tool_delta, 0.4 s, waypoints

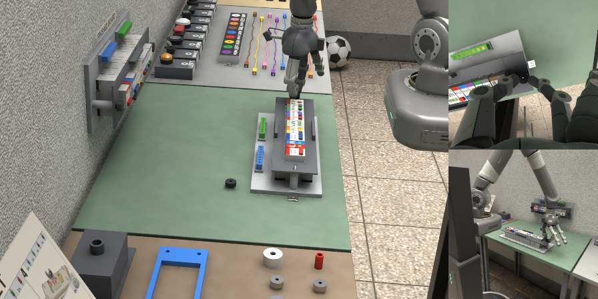R 222 740 1828, 0 100 0, 41 0 91, 17, tips 0 -20 176, 30 124 157, 0 20 179, -30 125 157. Camera 837, 2 45 89, 100 -4 0

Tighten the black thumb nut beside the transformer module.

R500500503499500601497t500500500i500500500m500496498r500500500
